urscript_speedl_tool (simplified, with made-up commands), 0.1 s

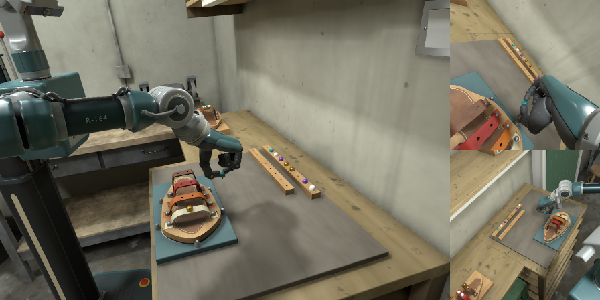R -31 316 547, 2 100 -1, 82 -1 58, 3, tips 18 33 107, 18 57 108, 7 45 63, -10 43 56, -22 42 51. Base. Camera 415, -3 41 91, 100 8 0

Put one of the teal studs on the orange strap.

speedl(in_tool([0.042, -0.214, -0.036, 0.00, 0.07, -0.11]), a=5)
rq_move(255)
set_thumb([0.000, 0.000, 0.000])
set_index([0.000, 0.000, 0.000])
set_middle([0.000, 0.000, 0.000])
set_ring([0.000, 0.000, 0.000])
set_little([0.000, 0.000, 0.000])
set_base([0.000, 0.000, 0.00])
